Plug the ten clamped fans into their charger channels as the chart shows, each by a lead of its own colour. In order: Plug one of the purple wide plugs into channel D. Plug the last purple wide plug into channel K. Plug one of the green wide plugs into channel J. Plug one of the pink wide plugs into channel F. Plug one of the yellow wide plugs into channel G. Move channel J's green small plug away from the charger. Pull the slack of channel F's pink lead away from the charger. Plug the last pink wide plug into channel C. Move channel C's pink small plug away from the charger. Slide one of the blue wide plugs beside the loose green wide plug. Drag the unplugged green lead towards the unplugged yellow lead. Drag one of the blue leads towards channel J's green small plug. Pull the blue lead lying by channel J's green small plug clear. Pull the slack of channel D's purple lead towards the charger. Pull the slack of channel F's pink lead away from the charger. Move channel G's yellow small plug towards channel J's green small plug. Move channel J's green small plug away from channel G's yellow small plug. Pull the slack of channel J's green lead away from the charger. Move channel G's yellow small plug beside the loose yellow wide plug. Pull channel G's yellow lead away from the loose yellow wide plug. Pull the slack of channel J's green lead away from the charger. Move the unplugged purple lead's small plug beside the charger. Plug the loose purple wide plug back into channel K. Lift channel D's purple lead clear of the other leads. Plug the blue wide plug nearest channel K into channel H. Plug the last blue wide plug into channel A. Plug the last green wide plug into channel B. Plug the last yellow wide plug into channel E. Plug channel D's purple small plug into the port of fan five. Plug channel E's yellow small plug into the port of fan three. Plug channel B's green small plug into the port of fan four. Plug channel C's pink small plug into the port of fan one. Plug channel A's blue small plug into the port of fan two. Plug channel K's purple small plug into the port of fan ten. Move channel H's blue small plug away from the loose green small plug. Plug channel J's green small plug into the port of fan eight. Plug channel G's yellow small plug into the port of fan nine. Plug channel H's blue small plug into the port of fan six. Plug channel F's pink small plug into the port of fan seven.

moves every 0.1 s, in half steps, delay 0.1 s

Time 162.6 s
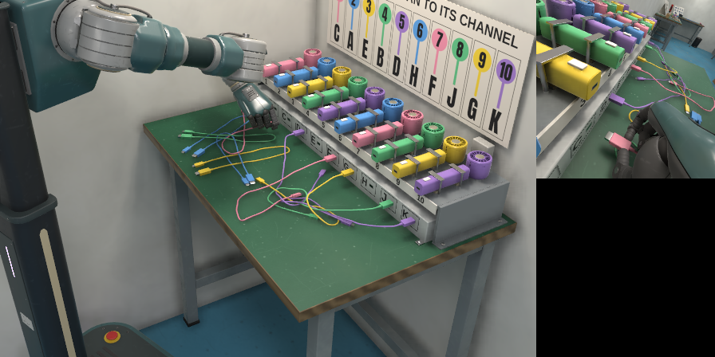C533 R503715643529594516554498416005t519533606i518560608m507546563r490543555l478542551e486640583

hold
hold
R498500501
hold
hold
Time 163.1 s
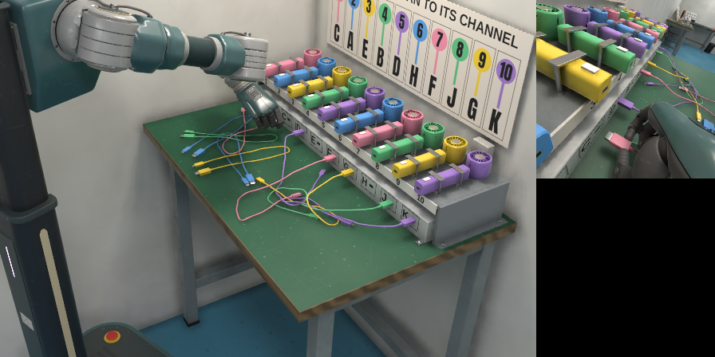C533 R505715644530594519559497419005t519533606i518560608m507546563r490543555l478542551e487639582

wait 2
R498498499
hold
R502498501503498495500
R507496504505496490500
R511496507
R511498507
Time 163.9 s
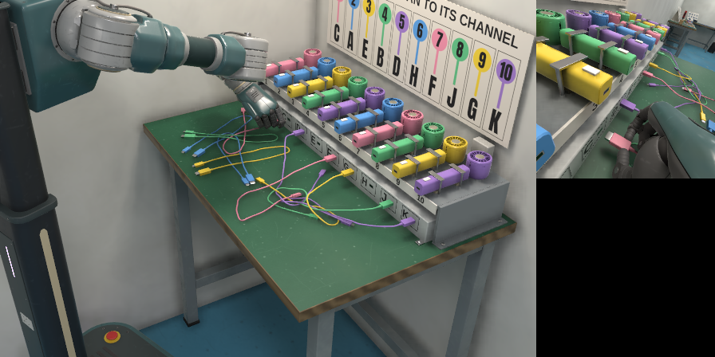C533 R506715645533592521560497420005t519533606i518560608m507546563r490543555l478542551e487639582

R508500506
R506500505
R503498503
R502498501
R502498501t500509496
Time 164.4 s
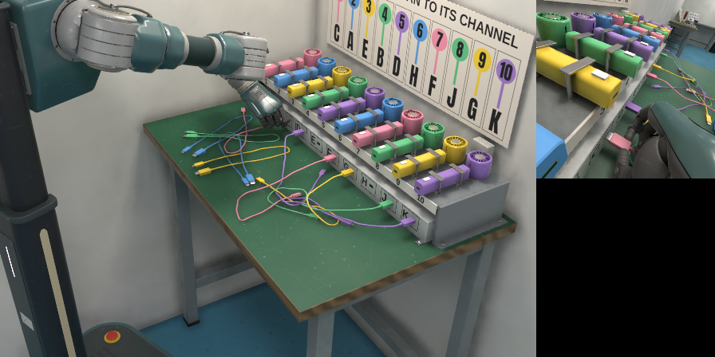C533 R509715646533592521560497420005t519533606i518560608m507546563r490543555l478542551e487639583

R503498503t500510495i502490494r500500501l501500500
R505498503t501512494i503488493
R505498503t502514493i503486491
Rt502516492i503484490
Rt503517490i501483488
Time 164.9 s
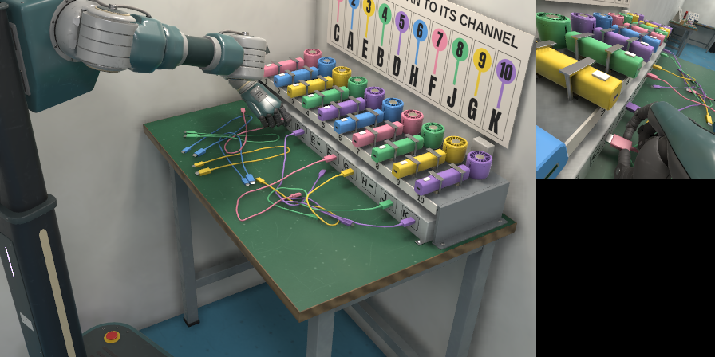C533 R509715646533592521560497420004t516533606i520560608m507546563r490543556l478542551e487639583

Rt504519489i503481487
hold
hold
R497498497
R489496493
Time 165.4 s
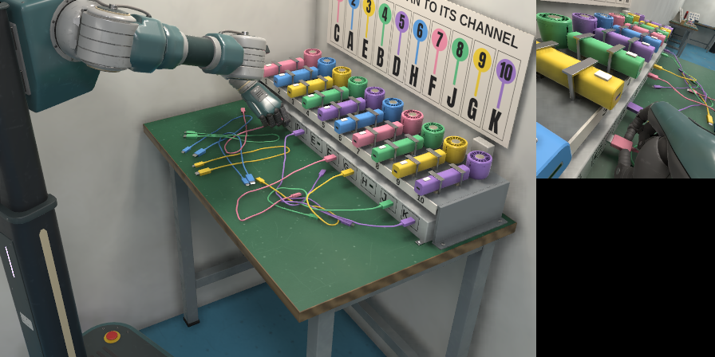C533 R509715647533592522560497420004t517533606i518559608m507546563r490543556l478542551e486639583

R479498487
R470500484t502516491i503485490r500500499
R478500488t502511494i502489493m500500499l500501499
Rt502508496i502491495
R498500499i501491495
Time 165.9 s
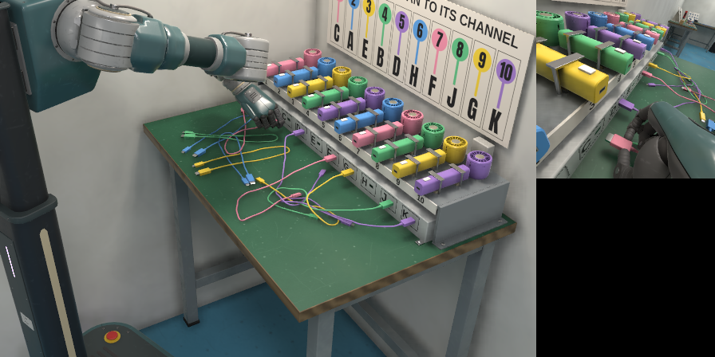C533 R505715644534592522560497420005t518533606i518559608m507546562r490543555l478542550e488639582

hold
hold
hold
R501498504499498496500
R506500506498498492500
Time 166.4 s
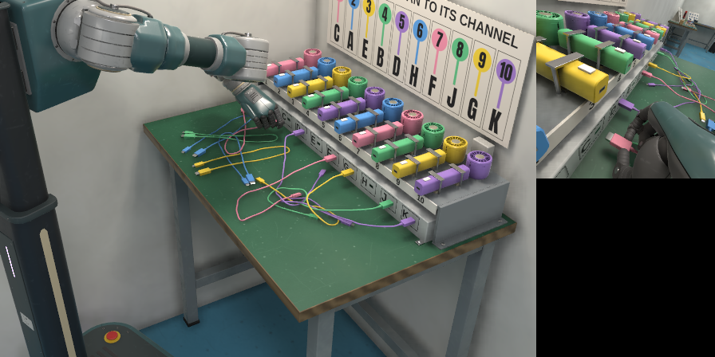C533 R505715644534592521560497420005t518533606i518559608m507546562r490543555l478543550e488639582

R511500509
R513500509
R510498505
R505498503
R503498503
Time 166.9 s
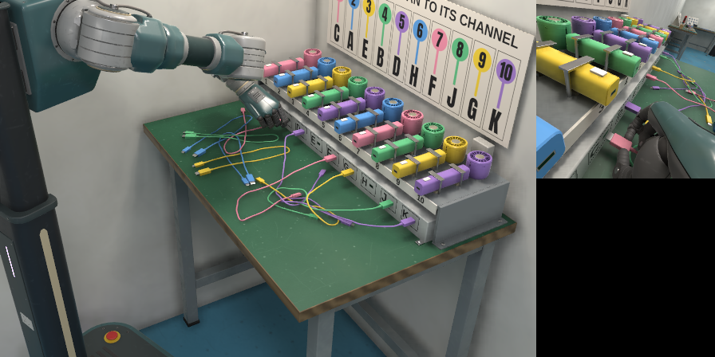C533 R509716646536591521560494421005t518533606i518559608m507546562r490543555l478543550e486639584

R503498503
R502498501
R502498501t501510495i502490494m500500501l501499501
R505498503t501512494i503489493
Rt502514493i503487492
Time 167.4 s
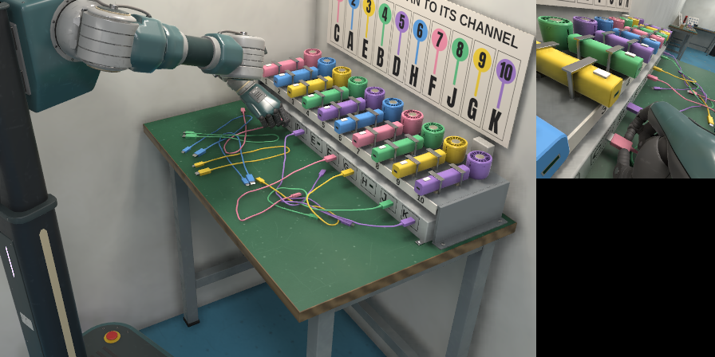C533 R509716647536591521561494421005t518533606i518559608m507546562r490543555l478542551e486639584

Rt502516492i503485490
Rt503517491i500483488
R501498504t504519490i500481487
Rt505519489
hold
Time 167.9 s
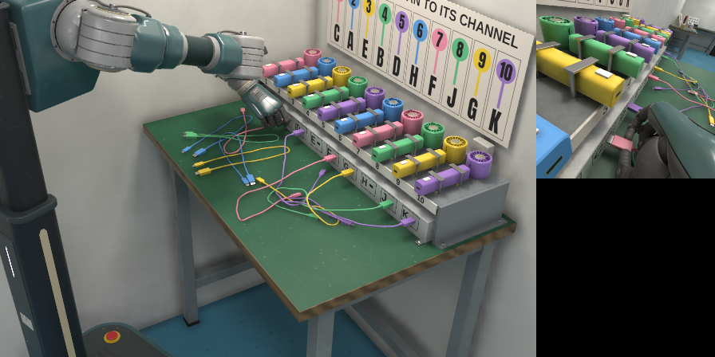C533 R510716647536591521561494421004t516533606i519560608m507546563r490543555l478542551e485639584

hold
R498498499
R495498497
R492498494
R488498493t504515492i503484490
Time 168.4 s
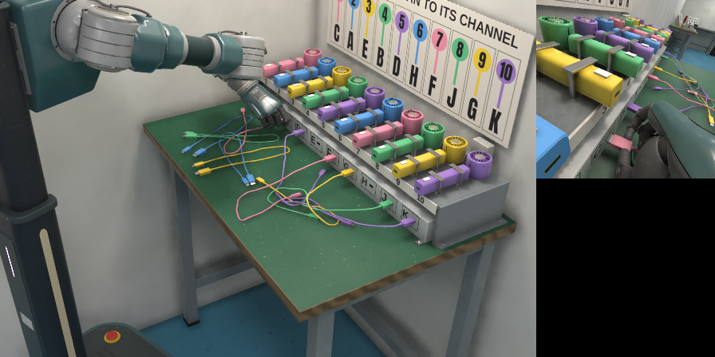C533 R509716647536591521561494421004t517533606i519560608m507546563r490543555l478542551e486639584

R489496493t503511495i501488493m500500499l500501499
R494496494t503508496i502491495
R499496498
R502496501t501508496
R503498503
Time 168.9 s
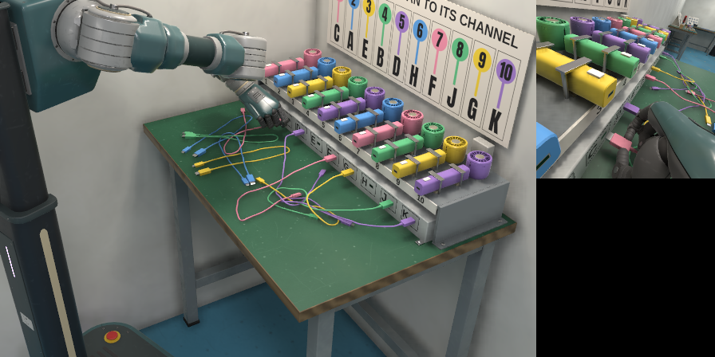C533 R508715645536591521560494421005t519533606i519559608m507546562r490543555l478543550e487639583

R503498503
R503498503
R503498503
R503498503t501509495i501490494m500500501l500499501
R505498503t502512494i502488493
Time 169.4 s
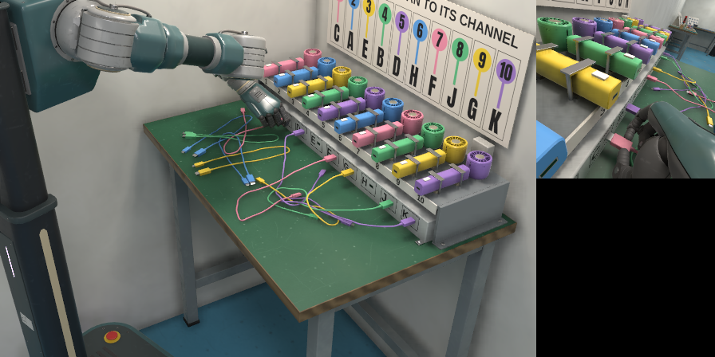C533 R509715646536591521561494421005t519533606i519559608m507546562r490543555l478543550e486639583

R507498502t502514493i503487492
R507498504t502516492i503485491
R507498504501500498500t503518491i503483489
Rt504519489i502481487
Ri503481487
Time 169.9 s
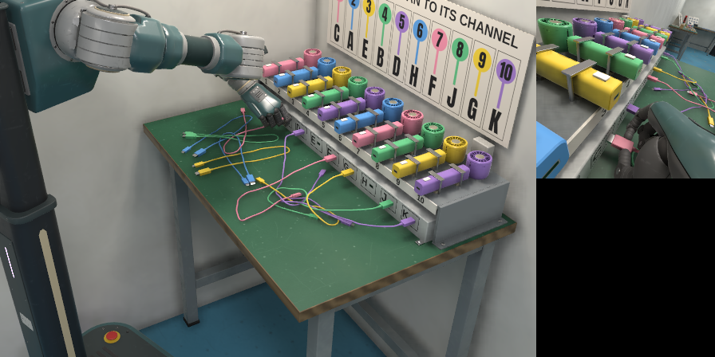C533 R510715647536591521561494421004t517533606i518559608m507546563r490543555l478542551e486639584

Ri504482488
hold
R499498498
R492498494
R479500487
R470502484t503518490i504483489
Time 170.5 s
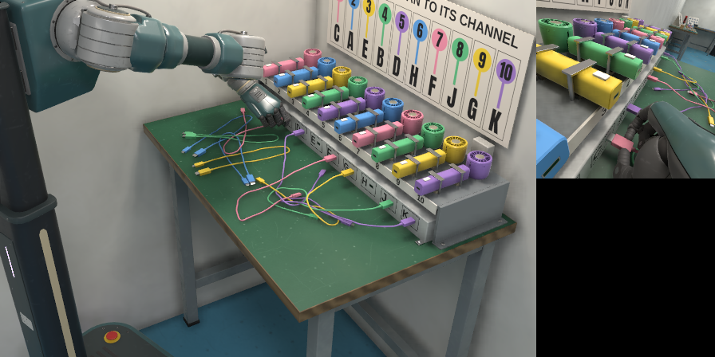C533 R510715647537591521561494421004t518533606i518559608m507546563r490543555l478542551e486639584

R476502489t502513493i503487492m500500499l501501499
R488500495t502508496i502491495
hold
hold
Rm500500501l500499501
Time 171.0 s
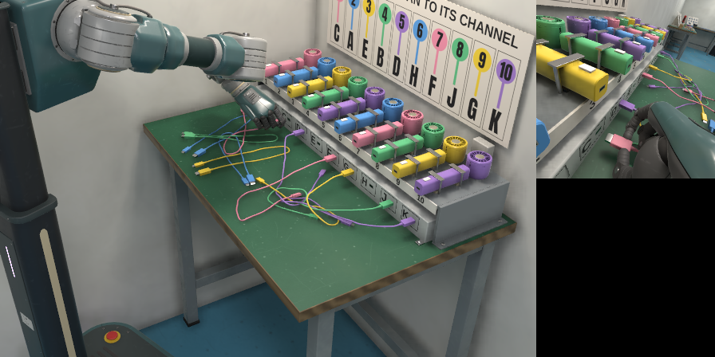C533 R506716644537591521560494421005t519533606i519559608m507546562r490543555l478543550e487639583

hold
R498498501498500501500
R501498504497504503500
R507498508495506504500
R511498509497506503500
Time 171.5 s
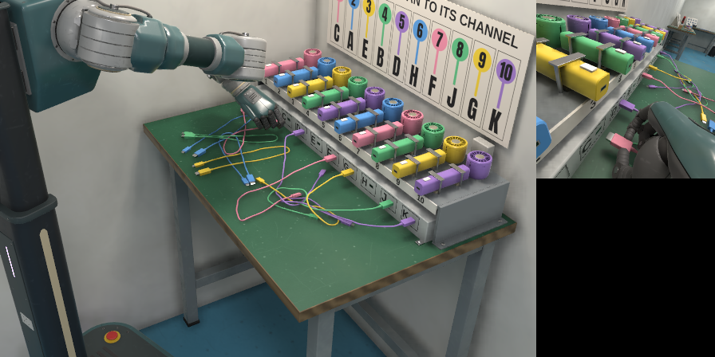C533 R506716644536591520560494420005t519533606i519559608m507546563r490543555l478542551e486639583

R511498507
R507498504
R505498503
R505498503
R503498503
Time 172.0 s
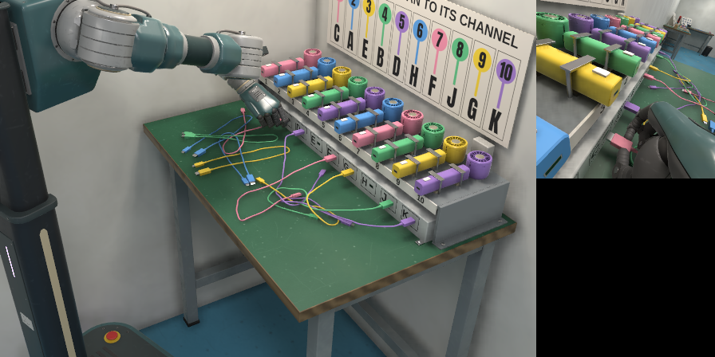C533 R509716646535592517558493419005t519533606i519559608m507546563r490543555l478542551e484639585

R502498501
R502498501
R503498503t501510495i502489494
R503498503t501513494i502487492
Rt502515493i503486491
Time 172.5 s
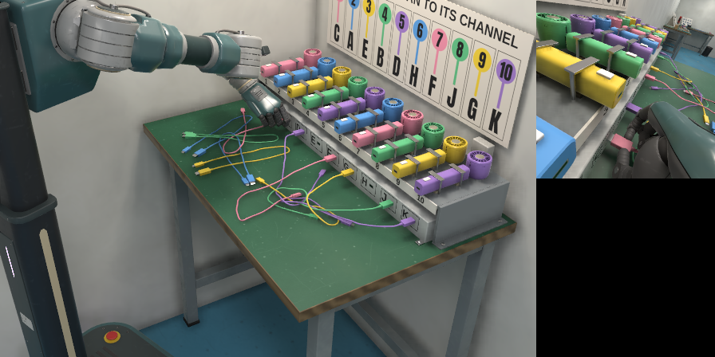C533 R510716647535592517558493419005t519533606i519559608m507546563r490543555l478542551e484639586

Rt502517491i503484490
Rt503518490i504482488
Rt503519489
Ri504481487
hold
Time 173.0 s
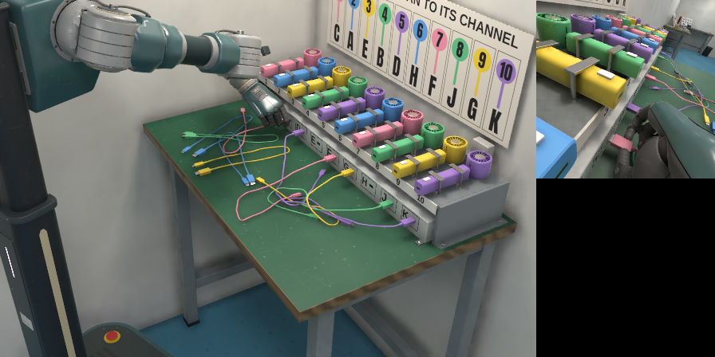C533 R510716647535592517558493419004t518533606i519559608m507546563r490543555l478542551e484639586

R499496504499500498500
R498496507
R502496506502500501500
R506496505506498505500
R506496506502498501500
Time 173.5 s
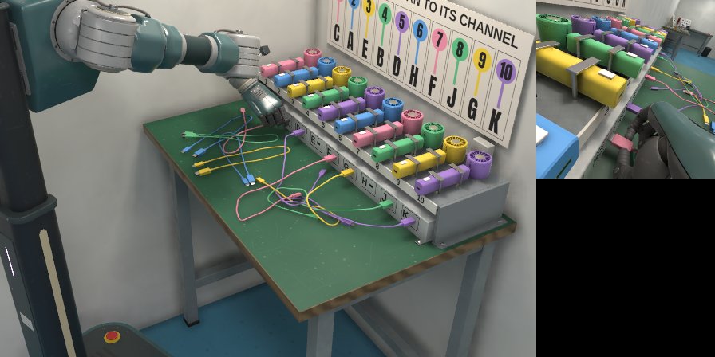C533 R510716647535592517557493418004t518533606i518559608m507546563r490543555l478542551e483639586

R505496511496500495500
R505496511491500492500
R506496506491500492500
R507496508499498498500
R508496512505498503500
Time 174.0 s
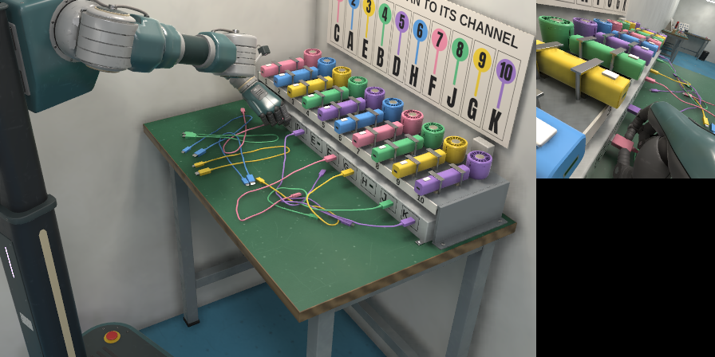C533 R510716647537592514557489419004t518533606i518560608m507546563r490543555l478542551e481640588

R509496510510498505500
R513496509510498505500
R511498509504500501500
R510496512497500497500t503519489i504481488
R507496510
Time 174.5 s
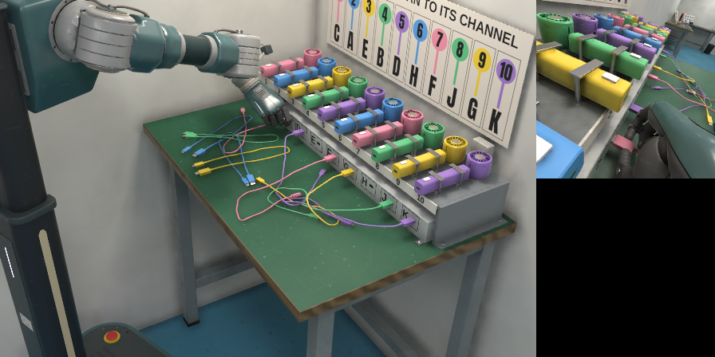C533 R511716648534592519558495418004t517534606i518560608m507546563r490543555l478542551e483639586

R500496506498498499500
hold
hold
hold
Rt502514492i503485491
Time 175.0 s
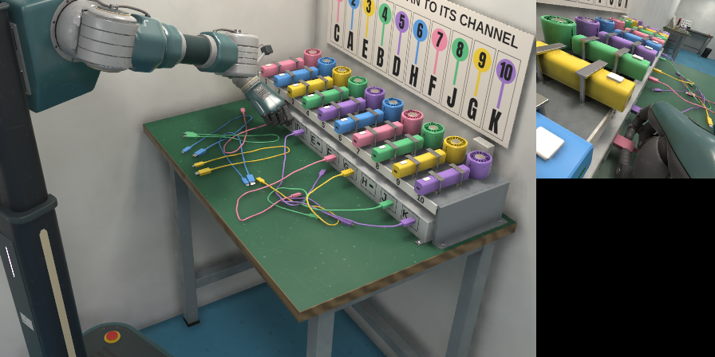C533 R512716648536592516558492419004t517534606i518560608m507546563r490543555l478542551e482639587

Rt501505498i501494498
Rt500499500i500501500
Rt500498500
Rt500497501i500501500
Rt500497500i500501499
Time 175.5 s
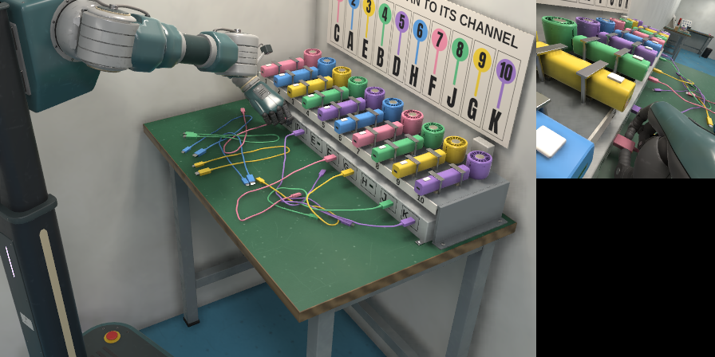C533 R512715649536592517558492419006t517533606i518562609m507546563r490543555l478542551e482639587

Rt500497500i500503499
hold
hold
hold
R497496497m500499505r500498504l501499504
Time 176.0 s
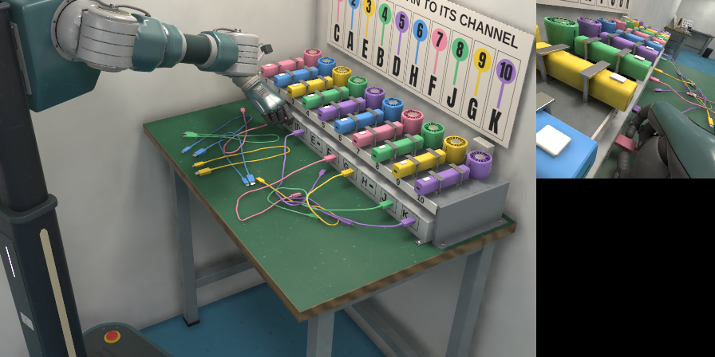C533 R512715649536592517558492419011t517529606i518565608m507546563r490543555l478542551e482639588

R489480491t501499500m500498507r500499503l500499503
R478464490500496500500m500498507r500498506l501498506
R464464505501480502500m500500506l500499503
R454478522501462504500m500500504l500500503
R448490537501448504500m500500503r500500502l500500502
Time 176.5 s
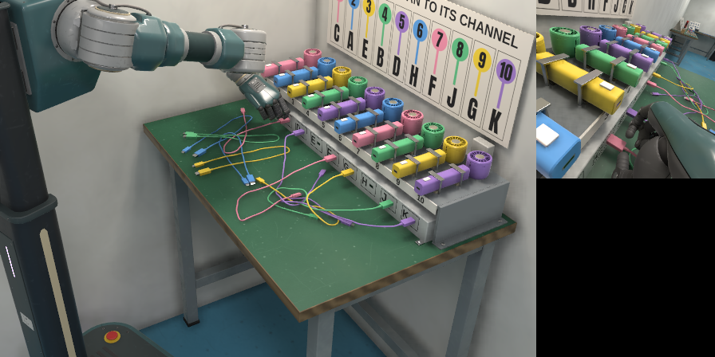C533 R508710648534592519562493422011t517528606i518566608m507543571r490541561l478539556e486636585

R450496542501444504500r500500502
R451496546502442506500r500500502
R453496546500442506500r500500502l501500501
R453498546500442506500r500500502
R453498546499442504500
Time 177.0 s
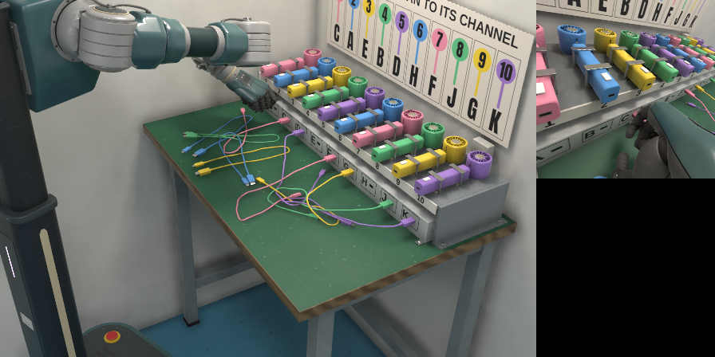C533 R494709661515593533594497465011t517528606i518566608m507543574r490540565l479539559e489631584

R452498548499442504500l500500501
R450504549498444507500
R449526551499454504500
R452544548499466504500
R466536531501480502500
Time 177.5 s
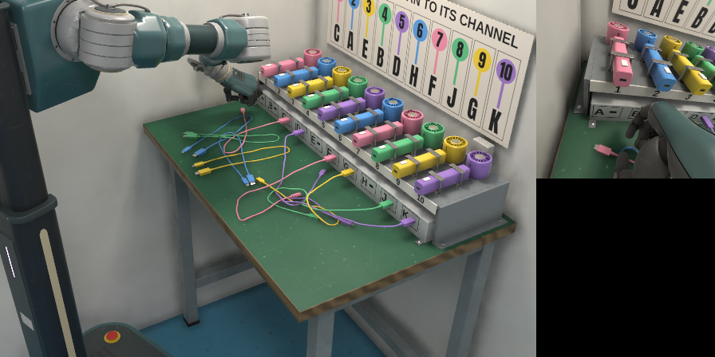C533 R481712673495594534599501511011t517528606i518566608m507543574r490541566l479539560e489629585

R485514511
hold
hold
hold
hold
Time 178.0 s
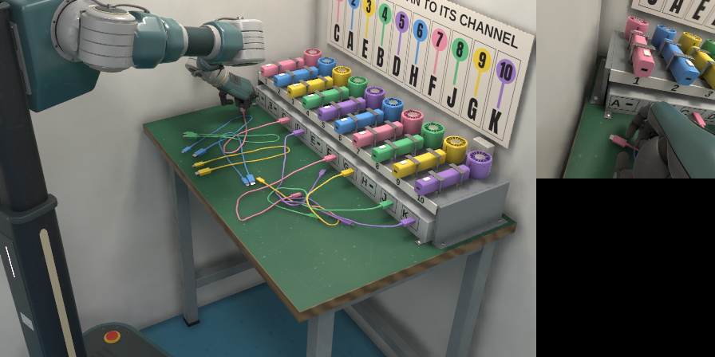C533 R478715676492594534599502517011t517528606i518566608m507543574r490541566l479539560e486632587

R511516507498502499500
R521532514496502499500
R519536513
R507528508
R501522502
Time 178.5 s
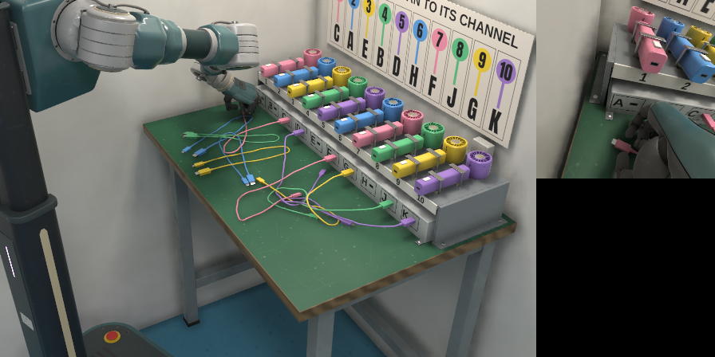C533 R482721678493594532599502516011t517528606i518566608m507543574r490541566l479539560e483635589

R498516501
R498508499
R498504499
Ri499501501
R498504499498500501500t500500501
hold
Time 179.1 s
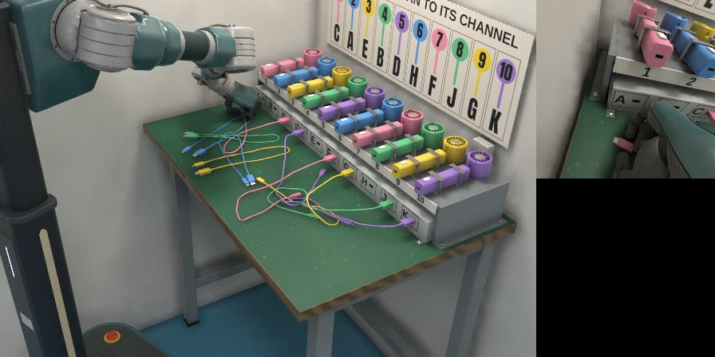C533 R482724679493594532599502516011t518528606i518565607m507543574r490541566l479539560e481637590

hold
Rt500503500i500499501
Rt500505500i500496501
hold
Ri501496501
Rt500502500i501495500
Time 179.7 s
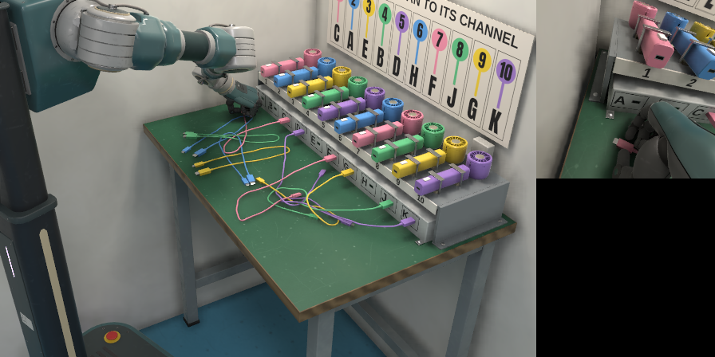C533 R483724679493595532599502516005t518533606i518562607m507543574r490541566l479539560e481637590

hold
Rt500502500i500496500
Rt500501499i500498499
Rt501509495i502491495m500500498r500500498l500500498
Rt502516490i503485490m500500497r500500497l501500497
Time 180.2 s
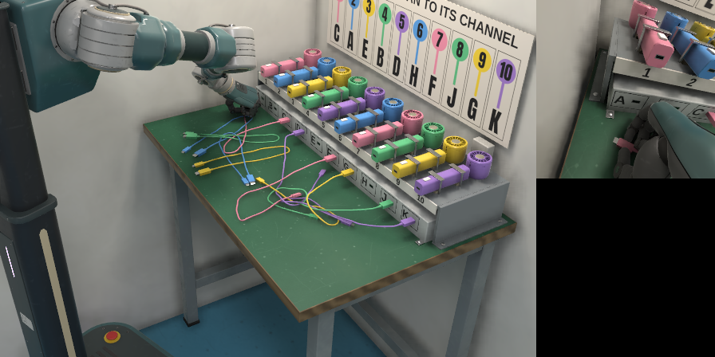C533 R483724679493595532599502516002t518534606i519559607m507543574r490541566l479539560e481637590

Rt502517490i503483490m500500497
R493496498t502518490i503482490m500500497r500500497l501501497
R489490497500498500500m500500497r500500497
R476484497500492500500t502518489i504482489m500500497l500500498
R463480496500484500500t501515491i503486491m500500497r500500497l500500498
